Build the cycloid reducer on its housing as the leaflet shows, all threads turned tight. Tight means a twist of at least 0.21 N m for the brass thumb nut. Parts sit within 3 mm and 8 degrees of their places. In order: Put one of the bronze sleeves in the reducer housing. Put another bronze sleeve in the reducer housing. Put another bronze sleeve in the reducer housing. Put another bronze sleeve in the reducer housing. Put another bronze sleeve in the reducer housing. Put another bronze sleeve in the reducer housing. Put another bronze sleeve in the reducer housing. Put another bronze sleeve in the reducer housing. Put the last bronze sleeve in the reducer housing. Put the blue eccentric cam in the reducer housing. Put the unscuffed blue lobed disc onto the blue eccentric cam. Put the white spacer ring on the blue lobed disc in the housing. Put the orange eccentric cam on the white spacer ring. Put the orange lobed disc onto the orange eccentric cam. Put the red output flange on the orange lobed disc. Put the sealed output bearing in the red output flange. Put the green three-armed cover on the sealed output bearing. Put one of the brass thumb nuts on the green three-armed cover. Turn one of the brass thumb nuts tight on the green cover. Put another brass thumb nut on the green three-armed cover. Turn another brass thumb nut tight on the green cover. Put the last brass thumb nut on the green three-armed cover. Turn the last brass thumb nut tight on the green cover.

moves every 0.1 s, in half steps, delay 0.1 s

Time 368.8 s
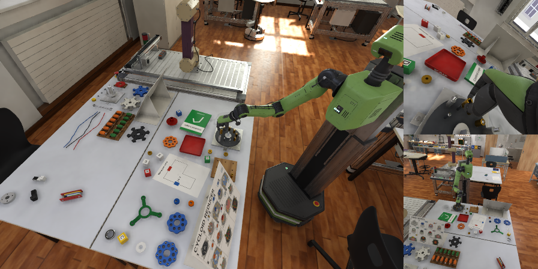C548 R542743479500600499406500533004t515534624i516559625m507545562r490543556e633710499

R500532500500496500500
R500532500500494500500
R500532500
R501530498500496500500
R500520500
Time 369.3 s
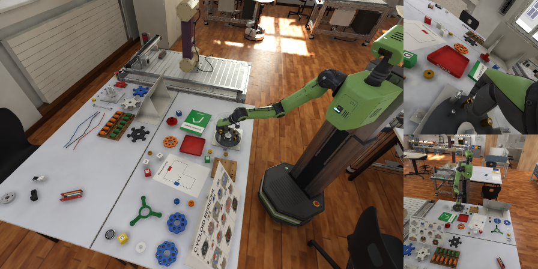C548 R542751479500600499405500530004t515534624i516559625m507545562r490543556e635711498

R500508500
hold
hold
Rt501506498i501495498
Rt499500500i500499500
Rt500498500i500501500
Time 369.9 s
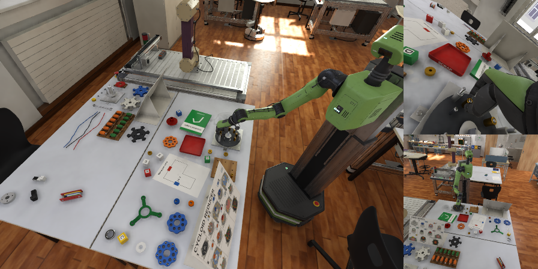C548 R542753479500600499404500529004t515533624i516559625m507545562r490543556e635711498

Rt500497500i500503500
hold
hold
R501490498i499501500m500500502r500499503
R501472498m500499507r500498506
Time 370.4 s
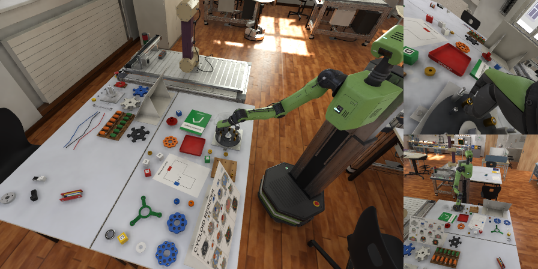C548 R542753479500600499404500529009t515530624i516562625m507545562r490543556e635711498

R501452488506494499500m500499505r500497507
R498436470509484497500m500499508r500498506
R498438453511474498500r500499504
R500452442511466498500m499500505r500500503
R502470436511464498500
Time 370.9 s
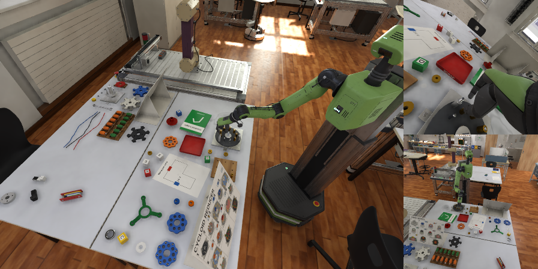C548 R542740473500600505401499517008t515530624i515563625m507544572r490540564e632710495

R501480433510462499500m500500502
R500488435509462501500m500500501
R501494433509464501500m500500501
R503498435509464501500
R502500432509462501500
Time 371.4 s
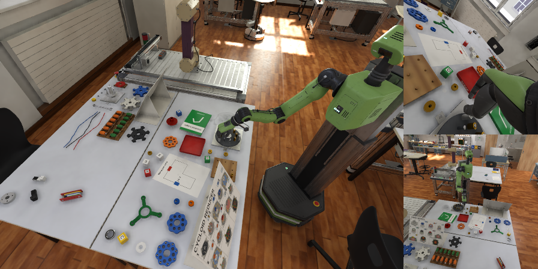C548 R542736457497599514401500483008t515530624i515563625m506544574r490540566e631711485

R502502432509462501500
R502504432508464503500
R503506430508464506500
R503508427508462506500
R504510426508464506500
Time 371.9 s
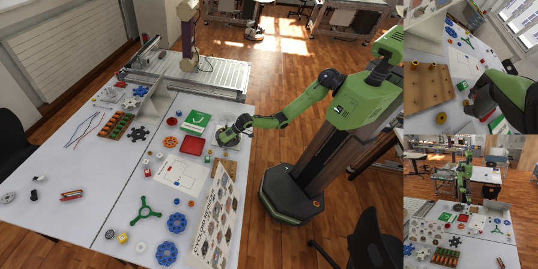C548 R542737440489597520412500452008t515530624i515563625m506544574r490540566e631711473

R502512425508464506500
R503514423507464507500
R504516421509464508500
R505520417509464508500
R504522414508464510500
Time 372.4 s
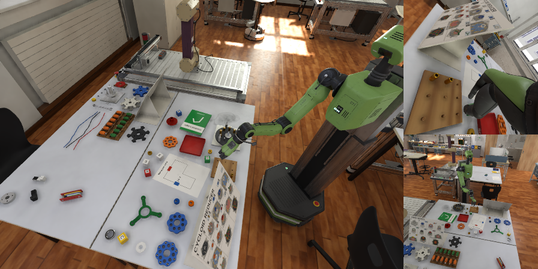C548 R542741421476595522432500426008t515530624i515563625m506544574r490540566e632709461

R505526417508468510500
R504528428506472509500
R504520450503482507500
R504510476502492504500
hold
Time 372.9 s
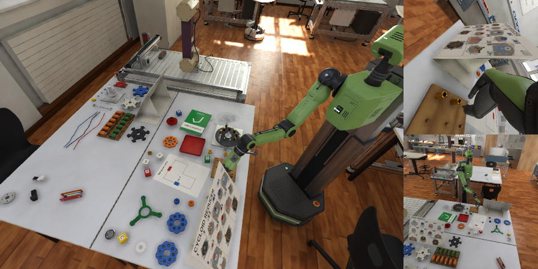C548 R542747404465591520451500413008t515530624i515563625m506544574r490540566e633706451

R501498498499500502500
hold
hold
R501522498t500497500i500503500
R499542497
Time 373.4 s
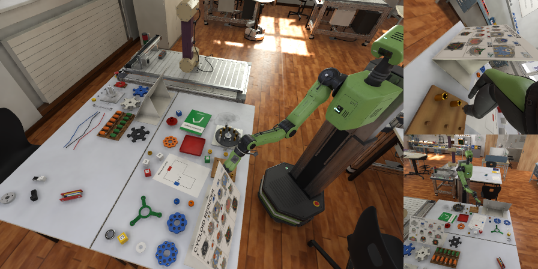C548 R543747403464591519452500412008t515530624i515563625m506544574r490540566e633706450

R500550500
R500538500500502500500
R500522500
hold
R500500500500500500500
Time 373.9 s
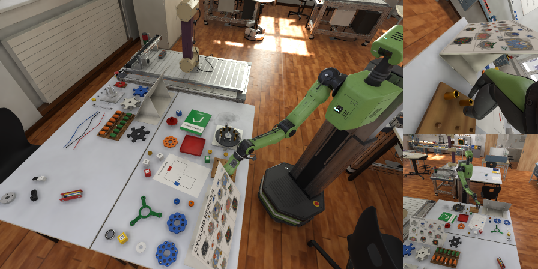C548 R542756403464591520451500413013t515527624i515565625m506544574r490540566e633706451

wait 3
Rt500505500i500496500
hold
Rt500505500i500495500
Rt500504500i500495500
Rt500504500i500495500
Rt500501500i500499500
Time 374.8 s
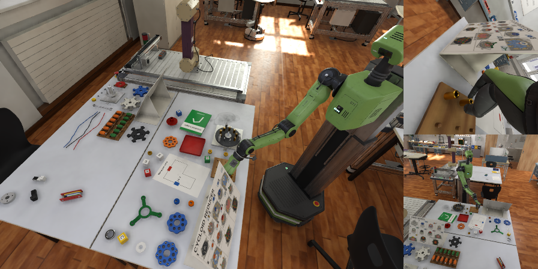C548 R543756403465591520451500413005t515532624i516561626m506544574r490540566e633706451

Rt501505498i501495498m500500499
Rt501509497i502491497m500500497r500500497
Rt501511496i502489496
Rm500500497r500500497
R500490500t500511497i501489496m500500497r500500497
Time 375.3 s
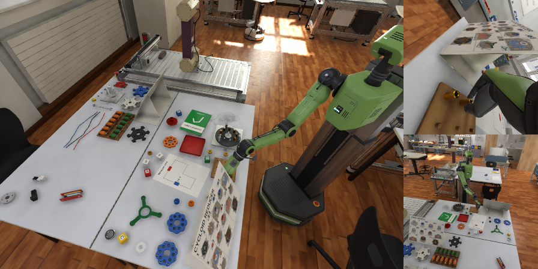C548 R543756403465591520451500413003t515533624i516559625m506544572r490540564e633706451

R500476500t501511497m500500497
R502462516500502500500m500500497r500500497
R503458543500508500500
R505462573500516500500m500500497r500501497
R507470591500520500500
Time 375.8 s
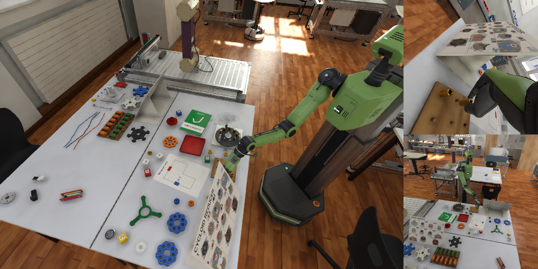C548 R543750407465591521449500414003t515533624i516559625m506544568r490540560e634708453

R507480601501522498500
R508484604501524498500m500500497r500501498
R507488605500526500500
R507490605500528500500
R506492607500528500500m500501498r500502499
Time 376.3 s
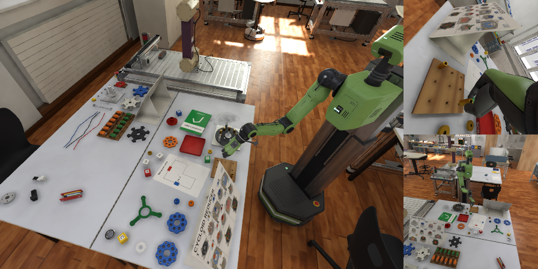C548 R545744432470591527433500426003t515533624i516559625m506544564r490542556e638714468

R505492604500528500500
R507496605501530498500
R507496605501530498500
R506496595500528500500
R505496580500524500500
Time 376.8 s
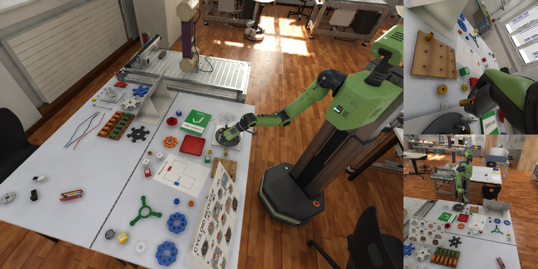C548 R547743458478592534416500446004t515533624i516559625m506545562r490544555e641716486

R502498552500516500500
R501498524
R500498507
R499498502501500498500
hold
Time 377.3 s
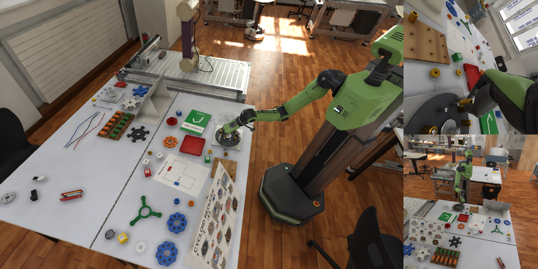C548 R548742470482591536410500457004t515533624i516559625m506545562r490544555e641715495

R500500500500500500500
R500502500
R499506502
R498514503
R499524502500498500500
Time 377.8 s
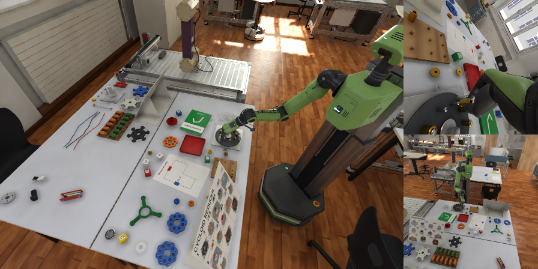C548 R548742470482591537410500457004t515533624i516559625m506545562r490544555e641715495

R500532500
R501534498500496500500
R500534500
R500534500500496500500
R500528500
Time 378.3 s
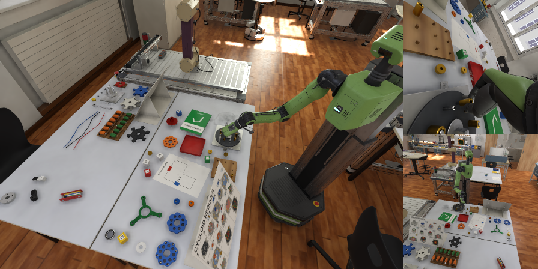C548 R547750470482591536411500455004t515533624i516559625m506545562r490544555e643716495

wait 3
Rt501509498i501493498
Rt500503499i500498499
Rt500499500i500501500
Rt500498500i500502500
hold
hold
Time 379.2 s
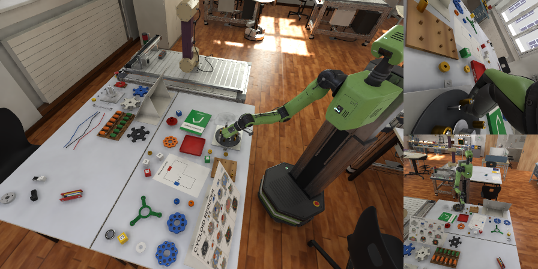C548 R547754471482591536411500454007t515531624i516561625m506545562r490544555e644716495

R500498500
R501486496500502500500
R502474487497504498500
R503472459489506495500
R504478428484506492500m500500501
R506484408478506490500i500502500m500500502r500498504
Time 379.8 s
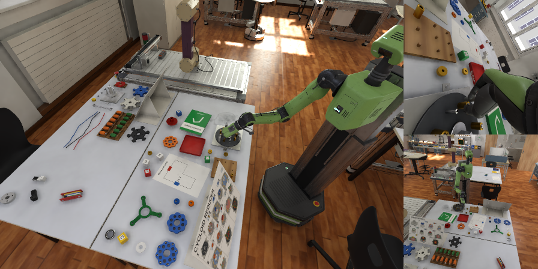C548 R548750467484593533410500456008t515531624i516561625m506545562r490544555e642716492

R508488402476506489500m500498507r500497506
R507490399476504489500m500497507r500499506
R508490397476504489500i499501500m500499507r500499506
R508494397475506491500r500499505
R510496398475506491500m500501504
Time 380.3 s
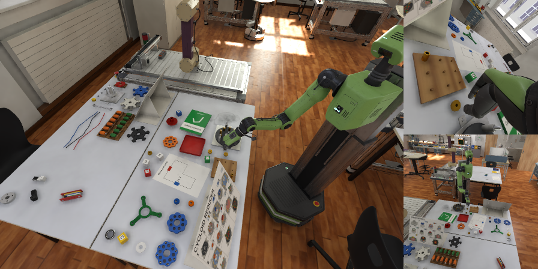C548 R550747442494599514408500460007t515531624i516563625m507543570r490541562e639715475

R510494398475506491500
R508496397475506491500
R508498397475508491500
R508500402475508491500
R509504417478508493500
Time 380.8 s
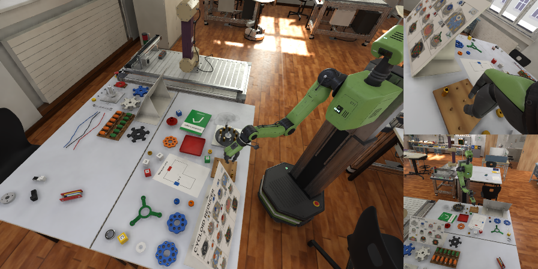C548 R552746415503600492406500465008t515531624i515563625m507543574r490540566e638712460

R508508438483506496500
R504506464
hold
hold
R500500500500500500500
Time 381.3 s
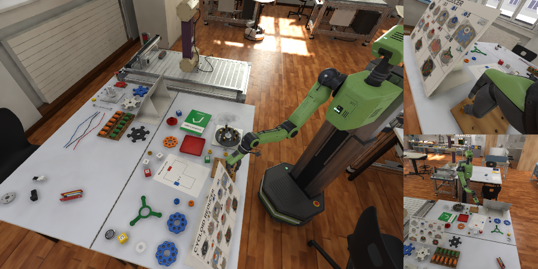C548 R554747401506598481405500469008t515531624i515563625m507543574r490540566e638710453

R501504498t500497500i500503500
R502520501500502500500
R503536502
R501542503500502500500
R500536500
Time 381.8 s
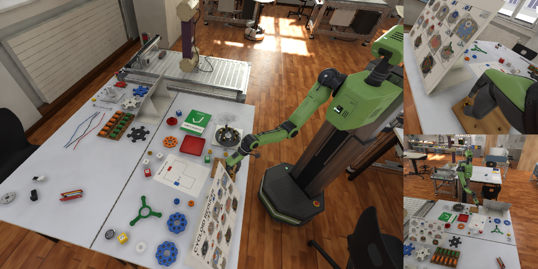C548 R554752401506598480405500470012t515528624i515566625m507544574r490540566e639711454

R500524500500502500500
hold
hold
hold
Rt500505500i500496500
hold
